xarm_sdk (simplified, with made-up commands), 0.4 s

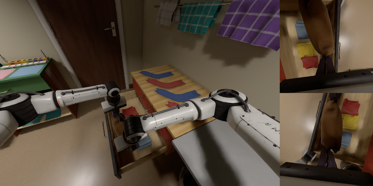R 330 58 657, 11 15 -98, 49 -87 -7, 5. L 508 159 658, 5 11 -99, -49 87 7, 5. Base. Head 0 42. Camera 154 0 1196, 74 0 -67, 0 -100 0
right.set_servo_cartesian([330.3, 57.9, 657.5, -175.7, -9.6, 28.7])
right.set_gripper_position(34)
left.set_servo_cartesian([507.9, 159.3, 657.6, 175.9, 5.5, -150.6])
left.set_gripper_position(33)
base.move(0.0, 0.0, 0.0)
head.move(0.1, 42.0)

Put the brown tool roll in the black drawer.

right.set_servo_cartesian([330.1, 73.9, 621.8, -174.4, -10.6, 23.4])
right.set_gripper_position(29)
left.set_servo_cartesian([516.6, 159.2, 622.1, 174.3, 6.7, -156.3])
left.set_gripper_position(0)
base.move(-0.2, 0.0, 0.0)
head.move(0.2, 42.1)
